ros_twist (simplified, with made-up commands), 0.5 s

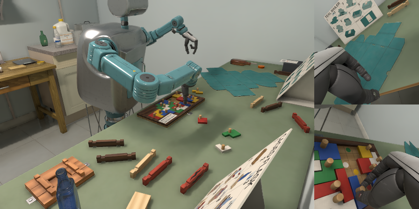R 444 -24 819, 0 -3 -100, -30 95 -3, 2, tips 15 34 124, 16 57 126, 7 44 68. L 381 440 974, 0 0 -100, -100 0 0, 12, tips 15 -27 125, 15 -66 126, 6 -44 74. Base. Camera 657 -1071 1310, -30 85 -43, 95 32 -3

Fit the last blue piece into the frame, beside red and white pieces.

right_twist: {linear: {x: 0.000, y: -0.001, z: -0.002}, angular: {x: 0.00, y: 0.00, z: 0.00}}
right_gripper: {position: 0.000}
right_thumb: {thumb_x: -0.003, thumb_y: -0.008, thumb_z: 0.002}
right_index: {index_x: -0.002, index_y: 0.008, index_z: 0.004}
right_middle: {middle_x: 0.000, middle_y: 0.000, middle_z: 0.000}
left_twist: {linear: {x: 0.000, y: 0.000, z: 0.000}, angular: {x: 0.00, y: 0.00, z: 0.00}}
left_gripper: {position: 0.013}
left_thumb: {thumb_x: 0.000, thumb_y: 0.000, thumb_z: 0.000}
left_index: {index_x: 0.000, index_y: 0.000, index_z: 0.000}
left_middle: {middle_x: 0.000, middle_y: 0.000, middle_z: 0.000}
cmd_vel: {linear: {x: 0.000, y: 0.000}, angular: {z: 0.000}}
